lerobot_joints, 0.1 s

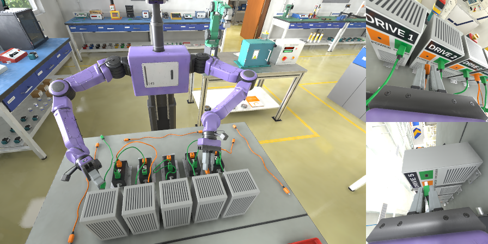R joints 67 68 81 87 -137 37 -79, 633 -296 155, 79 61 -4, 1 -7 -100, 15. L joints 86 50 79 105 -132 -51 -75, 642 148 172, 77 -21 -60, -1 -94 33, 15. Torso joints 801. Base. Camera 1016 -43 787, -73 15 -66, 18 98 2
{"right_j1.pos": 66.6, "right_j2.pos": 67.9, "right_j3.pos": 81.0, "right_j4.pos": 87.3, "right_j5.pos": -137.0, "right_j6.pos": 37.3, "right_j7.pos": -78.7, "right_grip.pos": 16, "left_j1.pos": 86.1, "left_j2.pos": 49.7, "left_j3.pos": 78.7, "left_j4.pos": 105.5, "left_j5.pos": -132.1, "left_j6.pos": -51.2, "left_j7.pos": -74.6, "left_grip.pos": 16, "t1.pos": 801.0, "forward.pos": 0.0, "left.pos": 0.0, "turn_left.pos": 0.0}

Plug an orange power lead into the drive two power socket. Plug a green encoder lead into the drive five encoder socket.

{"right_j1.pos": 65.7, "right_j2.pos": 64.0, "right_j3.pos": 81.4, "right_j4.pos": 81.1, "right_j5.pos": -140.4, "right_j6.pos": 41.6, "right_j7.pos": -73.3, "right_grip.pos": 0, "left_j1.pos": 84.7, "left_j2.pos": 47.9, "left_j3.pos": 78.7, "left_j4.pos": 101.6, "left_j5.pos": -134.1, "left_j6.pos": -47.9, "left_j7.pos": -74.9, "left_grip.pos": 0, "t1.pos": 802.0, "forward.pos": 0.0, "left.pos": 0.0, "turn_left.pos": 0.0}
